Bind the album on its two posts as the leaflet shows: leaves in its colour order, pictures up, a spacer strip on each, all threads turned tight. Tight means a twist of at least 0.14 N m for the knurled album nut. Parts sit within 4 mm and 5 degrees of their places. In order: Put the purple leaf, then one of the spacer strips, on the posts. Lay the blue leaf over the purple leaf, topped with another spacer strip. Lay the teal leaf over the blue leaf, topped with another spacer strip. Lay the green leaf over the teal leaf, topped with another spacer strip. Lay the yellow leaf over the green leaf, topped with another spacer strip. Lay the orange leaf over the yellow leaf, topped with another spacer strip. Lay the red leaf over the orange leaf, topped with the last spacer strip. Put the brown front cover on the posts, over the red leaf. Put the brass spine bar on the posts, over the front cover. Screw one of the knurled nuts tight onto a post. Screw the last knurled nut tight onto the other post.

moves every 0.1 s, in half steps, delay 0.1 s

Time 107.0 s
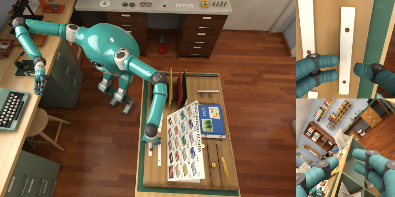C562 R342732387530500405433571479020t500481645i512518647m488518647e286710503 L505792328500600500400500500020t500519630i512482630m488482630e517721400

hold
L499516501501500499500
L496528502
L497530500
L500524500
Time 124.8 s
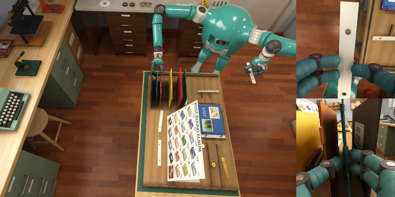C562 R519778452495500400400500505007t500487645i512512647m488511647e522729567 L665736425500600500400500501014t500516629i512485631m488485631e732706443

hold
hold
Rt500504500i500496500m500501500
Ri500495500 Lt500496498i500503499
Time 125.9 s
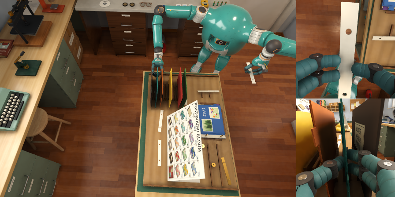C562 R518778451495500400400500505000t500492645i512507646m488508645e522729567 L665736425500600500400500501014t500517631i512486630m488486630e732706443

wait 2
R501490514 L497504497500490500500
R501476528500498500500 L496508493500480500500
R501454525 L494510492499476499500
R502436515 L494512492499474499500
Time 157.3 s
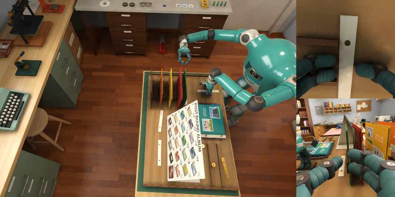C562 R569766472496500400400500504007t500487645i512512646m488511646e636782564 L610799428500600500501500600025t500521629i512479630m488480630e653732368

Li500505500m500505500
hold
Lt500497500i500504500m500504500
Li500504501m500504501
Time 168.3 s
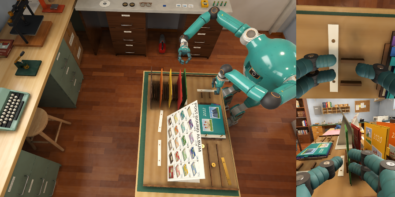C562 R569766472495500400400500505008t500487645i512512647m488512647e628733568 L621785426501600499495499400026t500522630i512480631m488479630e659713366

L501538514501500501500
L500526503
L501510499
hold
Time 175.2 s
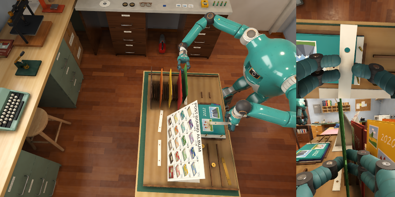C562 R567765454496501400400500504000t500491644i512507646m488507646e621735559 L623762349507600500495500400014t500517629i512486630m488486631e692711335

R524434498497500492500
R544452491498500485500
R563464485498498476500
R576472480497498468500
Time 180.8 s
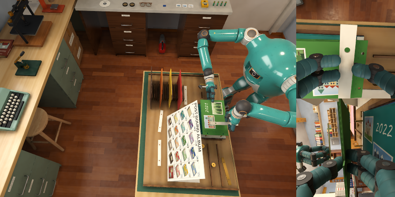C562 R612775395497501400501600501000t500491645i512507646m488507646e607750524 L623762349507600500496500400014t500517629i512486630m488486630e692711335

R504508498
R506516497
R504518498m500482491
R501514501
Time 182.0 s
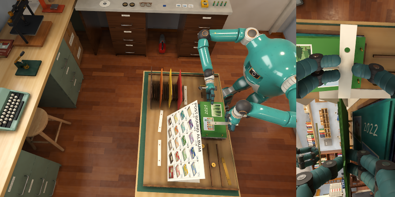C562 R613781394497509400501600509000t500491644i512507646m488507646e606747521 L623762349507600500495500400014t500517629i512486630m488486630e692711335

R500500500503500500500t500519491i500485493m500486494
R500500500511500500500t500507497i500495498m500495498
R500500500521500498500t500499500i500501500m500501500
R500502500527500498500t500498500i500502500m500502500
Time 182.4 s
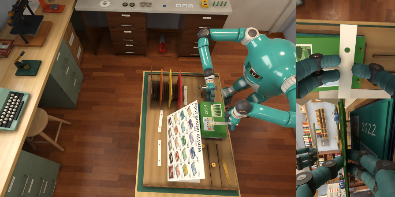C562 R613781394498517402502599517000t500490645i512508647m488508646e606740520 L623762349507600500496500400014t500517629i512486630m488486630e692711335

R500506500530500498500t500497500i500503500m500503500
R499510501534500499500t500496499i500504499m500504499
R499512504537500499500t500492500i500510500m500509500
R500514503537500499500t500494501i500508500m500509500
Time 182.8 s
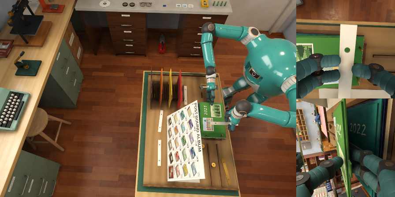C562 R613784395498540409503591540010t500486645i512513646m488513646e608720511 L623762349507600500496500400014t500517629i512486630m488486630e692711335

R500514503537500499500i500505500m500509500
R497508509534500499500
R499500516528500499500t500499500m500501500
R501496523523500499500m500498501
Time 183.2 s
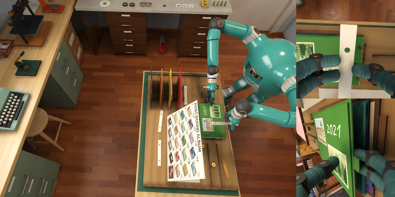C562 R613787397499561421503579561021t500482646i512518647m488521646e614703501 L623762349507600500496500400014t500517629i512486630m488486630e692711335

R501492525517500499500
R501488528m500497500
R503484532500500500500
R503478541489500500500
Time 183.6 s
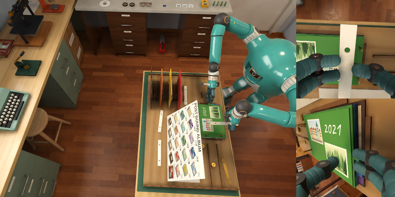C562 R613785403499566425504575566020t500481646i512518647m488519647e618697503 L623762349507600500496500400014t500517629i512486630m488486630e692711335

R502470545479500502500
R502470548475500501500
R503474544475500501500
R502484527483500501500
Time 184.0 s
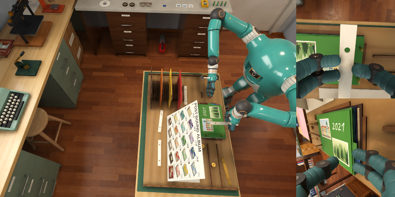C562 R613778413498553415503585553020t500481646i512518647m488518647e615703523 L623762349507600500496500400014t500517629i512486630m488486630e692711335

R500494508
hold
hold
L496510499
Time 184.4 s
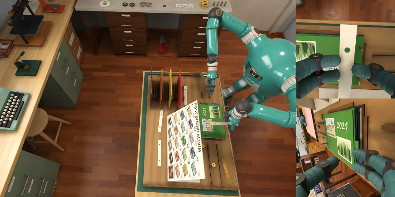C562 R614777414498550414503586550020t500481646i512518647m488518647e614705526 L623762349507600500496500400014t500517629i512486630m488486630e692711335

L493520496500500503500
L488534492
L484546488500498506500
L481556485500498506500
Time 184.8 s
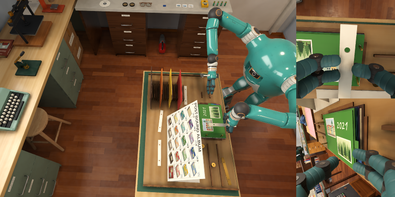C562 R614777414498550414503586550020t500481646i512518647m488518647e614705526 L621769347505600500496500400014t500517629i512486630m488486630e691714334

L480562484500498506500
L480558487500500506500
L484548488500500506500e496512499
L488534492500500506500
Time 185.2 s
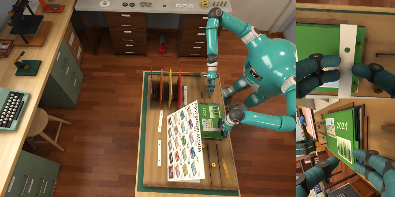C562 R613777414498550414503586550020t500481646i512518647m488518647e614705526 L617781344502600500497500400014t500517629i512486630m488486630e689718333

L491524495
L496512496
L499504499
hold
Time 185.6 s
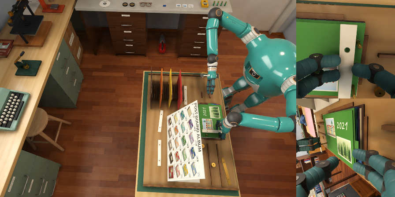C562 R614777414498550414503586550020t500481646i512518647m488518647e614705526 L615785343500600500497500400014t500517629i512486630m488486630e689719333

hold
L501502490500498500500
L501504482
L501506479
L499506480
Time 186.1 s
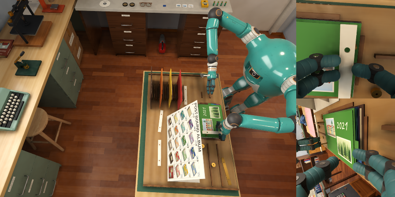C562 R614777414498550414503586550020t500481646i512518647m488518647e614705526 L616785340500600500498500400014t500517629i512486630m488486630e689720333

L501508487
L500510494
L500510500
L500510500
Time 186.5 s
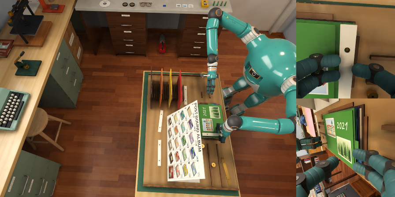C562 R614777414498550414503586550020t500481646i512518647m488518647e614705526 L616787339500600500497500400014t500517629i512486630m488486630e689721333

hold
hold
hold
L499506501
L499512501
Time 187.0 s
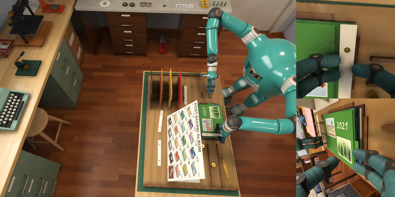C562 R614777414498550414503586550020t500481646i512518647m488518647e614705526 L616788339500600500497500400014t500517629i512486630m488486630e689721333

L500518500
L500520500
L500522500
L500522500t500497498i500502500m500502499
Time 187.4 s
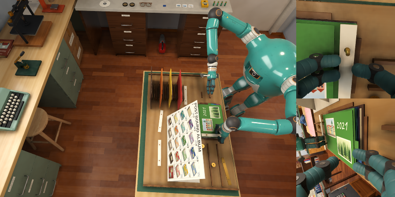C562 R614777414498550414503586550020t500481646i512518647m488518647e614705526 L615792339500600500498500400014t500517629i512486630m488486630e689723332

Lt500499500i500501500m500501500
L500504500t500501500i500499500m500499500
Lt500502500i500497500m500497500
Lt500503500
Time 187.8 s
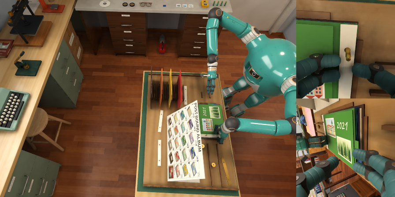C562 R614777414498550414503586550020t500481646i512518647m488518647e614705526 L615794339500600500498500400015t500517629i512486630m488486630e689723332

Lt500502500
hold
Li500497501m500498501
hold
Lm500497501
hold
Li500497502
hold
L500498500t500499500i500498501m500498501
L503478503t500497499i500501500m500501500
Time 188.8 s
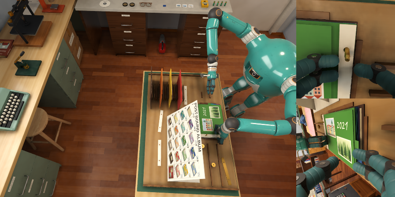C562 R614777414498550414503586550020t500481646i512518647m488518647e614705526 L615794338500600500498500400019t500520629i512483630m488483630e689723332

L509454505t500496499m500502500
L524430512i500503499m500503499
L540418518
L550410525t500501501i500500501m500500501
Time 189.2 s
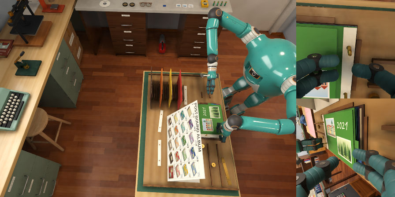C562 R613777414498550414503586550020t500481646i512518647m488518647e614705526 L619783340500600500497500400015t500516628i512484630m488484630e694718331

L556410528i500499501e549458494
L558408529e548462495
L558408529
L559410528
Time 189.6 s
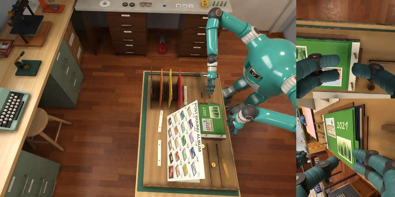C562 R614777414498550414503586550020t500481646i512518647m488518647e614705526 L631763346499600500498500400016t500517629i512484631m488484631e705711329

L558412526
L555414526
L552418526500502497500
L540434521
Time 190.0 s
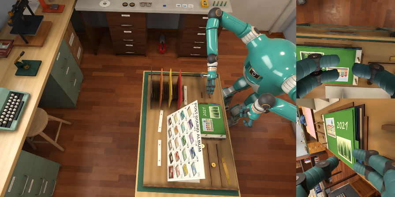C562 R614777414498550414503586550020t500481646i512518647m488518647e614705526 L643744352499600500497500400016t500517629i512484631m488484631e712706329

L530454514
L516476507
hold
L499500501
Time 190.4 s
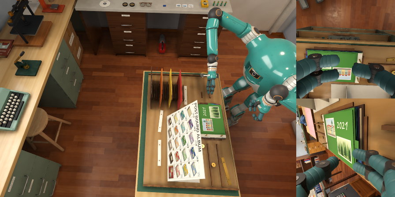C562 R614777414498550414503586550020t500481646i512518647m488518647e614705526 L649736355500600500497500400016t500517629i512484631m488484631e713705330

hold
hold
hold
B500499500
B500497501
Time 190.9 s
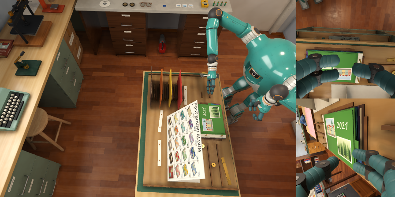C562 R614777414498550414503586550020t500481646i512518647m488518647e614705526 L649736355500600500497500400016t500517629i512484631m488484631e713705330

B499493502
B499488503
B499484504
B499481506
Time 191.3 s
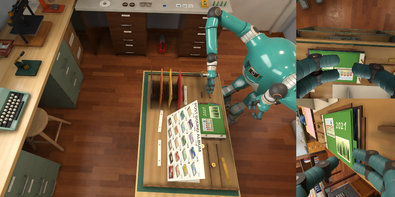C562 R613777417499550414502586550020t500481646i512518647m488518647e612705530 L648736359500600500498500400016t500517629i512484631m488484631e713705334

B498478507
B498475507
B498472507
B498469509
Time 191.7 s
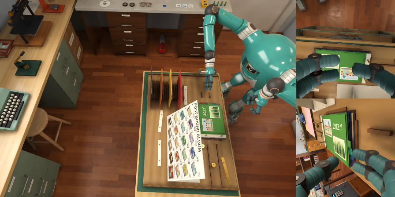C562 R611777425501550414501586550020t500481646i512518647m488518647e608705537 L648736367500600500500500400016t500517629i512484631m488484631e713705344

B498467510
B497465510
B497464510
B497463510
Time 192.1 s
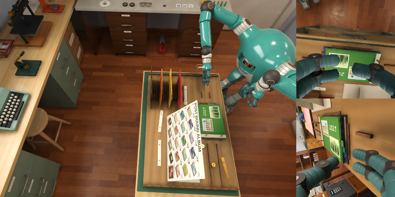C562 R608777436503550414500586550020t500481646i512518647m488518647e602705548 L647736379500600500503500400016t500517629i512484631m488484631e712705358

B497462511
B497461511
B498461511
B498461511
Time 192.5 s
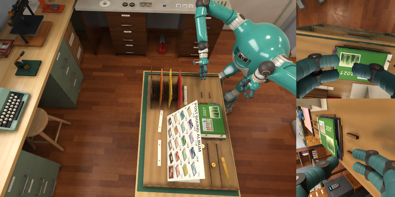C562 R604777448506550414498586550020t500481646i512518647m488518647e595705560 L645736393500600500506500400016t500517629i512484631m488484631e711705374

L499500499 B497462511
B497464510
B497465510
B498467509
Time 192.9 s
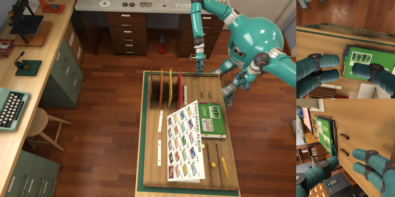C562 R601777459509550414496586550020t500481646i512518647m488518647e587705571 L643736405500600500509500400016t500517629i512484631m488484631e710705389

B498469509
B498472508
B498475507
B498478506
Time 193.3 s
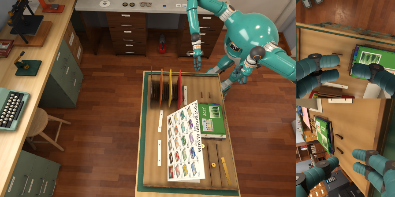C562 R597777468511550414495586550020t500481646i512518647m488518647e581705579 L641736415500600500512500401016t500517629i512484631m488484631e708705400

B498481505
B499485505
B500489504
B500493502
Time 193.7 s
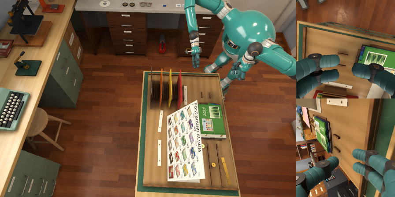C562 R595777473512550414495586550020t500481646i512518647m488518647e578705584 L640736421500600500513500401016t500517629i512484631m488484631e707705406

B499496501
B500498500
B502498501
B504496501
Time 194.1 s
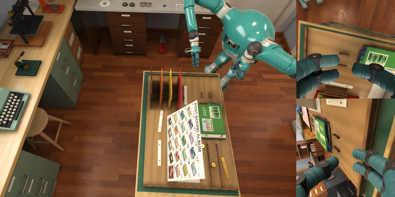C562 R595777474512550414494586550020t500481646i512518647m488518647e577705585 L639736421500600500513500401016t500517629i512484631m488484631e707705407

B506494502
B507492503
B509490504
B511487505
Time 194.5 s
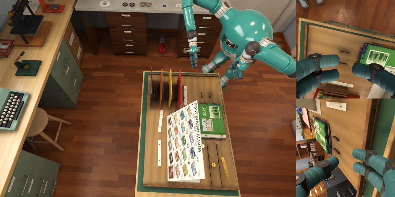C562 R591777474513550415494586550020t500481646i512518647m488518647e572705585 L636736422500600500514500401016t500517629i512484631m488484631e704705409

B513486505
B514484506
B516482507
B517480508
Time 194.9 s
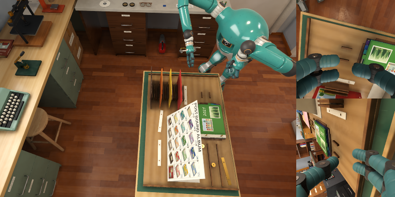C562 R584777475515550415493586550020t500481646i512518647m488518647e563705586 L630736424500600500516500401016t500517629i512484631m488484631e697705412

B519479508
B521478508
B522476509
B523474510
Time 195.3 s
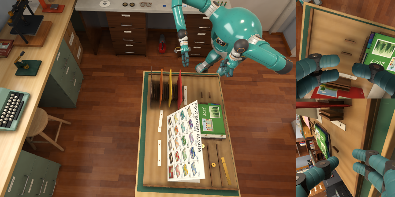C562 R573777476517550415492586550020t500481646i512518647m488518647e550705586 L620736426500600500518500402016t500517629i512484631m488484631e688705416

B525472511
B527471511
B528470511
B529469512
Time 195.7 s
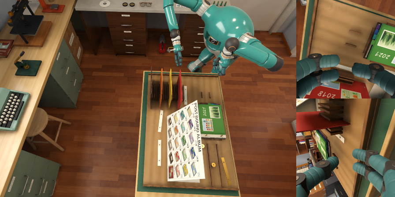C562 R559777477520550416490586549020t500481646i512518647m488518647e532705586 L608736429500600500522500402016t500517629i512484631m488484631e677705421

B530467513
B531466513
B531465513
B532464513
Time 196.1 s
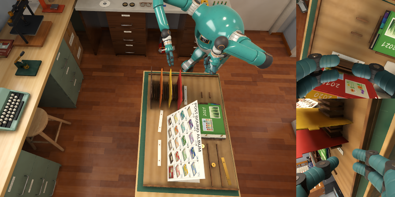C562 R543777478523550417488586549020t500481646i512518647m488518647e512705586 L594736431500600500525500403016t500517629i512484631m488484631e663705426

B534463514
B535462514
B535462515
B536461515
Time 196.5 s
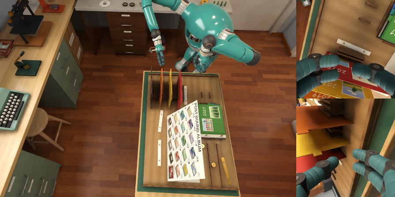C562 R525777478526550418486586548020t500481646i512518647m488518647e489705584 L578736434500600500529500404016t500517629i512484631m488484631e647705431

B536461515
B536460515
B537460515
B537460516
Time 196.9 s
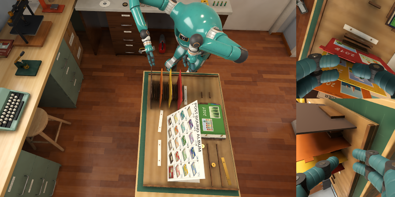C562 R506777477530550419484586548020t500481646i512518647m488518647e466705582 L561736435500600500534500406016t500517629i512484631m488484631e630705436

B537459516
B537459515
B538459515
B538460515
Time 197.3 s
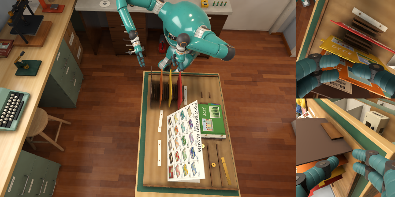C562 R487777475534550420482586547020t500481646i512518647m488518647e441705578 L543736436500600500538500408016t500517629i512484631m488484631e612705440

B537460516
B536460515
B536460515
B536461515
